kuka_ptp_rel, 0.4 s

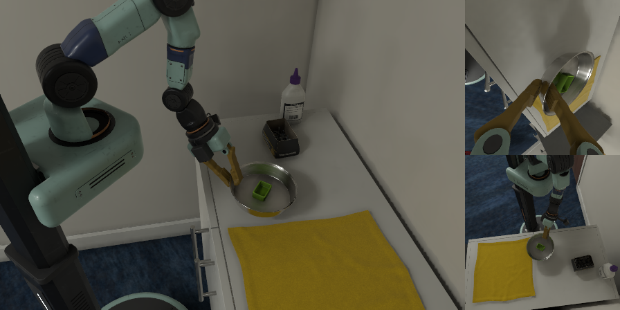R joints 26 53 136 41 -38 102, 257 -200 72, 12 -52 -85, 19 -83 53, 5. Torso joints 798. Camera -254 -553 679, 62 43 -65, 57 -82 0

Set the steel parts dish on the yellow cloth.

PTP_REL {A1 22.37, A2 0.51, A3 -6.77, A4 -14.39, A5 3.55, A6 -8.07}
GRIP(0.0)
